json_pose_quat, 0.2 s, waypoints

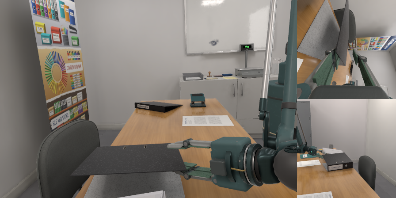R 725 -501 133, -44 -87 -23, -20 -15 97, 48. Camera 1301 -383 434, -93 -32 -20, -31 95 -6
{"arm": {"position": [0.725, -0.501, 0.133], "rotation": [0.612, 0.750, -0.223, -0.114], "gripper": 0.048}}

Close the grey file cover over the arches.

{"arm": {"position": [0.729, -0.504, 0.110], "rotation": [0.587, 0.774, -0.172, -0.166]}}
